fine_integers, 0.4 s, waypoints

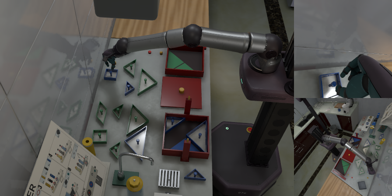R 826 -89 76, 0 0 -100, 77 -64 0, 11, tips 15 29 124, 15 65 126, 6 44 74, -10 40 66, -21 39 60. Base. Camera 488 1201 1363, 7 -64 -76, -99 -10 0
82555,-8888,7624,28402,13402,3,1061,1454,2875,12418,1537,6509,12576,633,4362,7396,-982,3994,6609,-2099,3929,5951,0,0,0

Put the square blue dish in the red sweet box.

82552,-8945,4235,28455,13300,-30,1054,1464,2859,12421,1525,6493,12574,628,4377,7404,-988,3994,6558,-2160,3930,5988,6,1,0
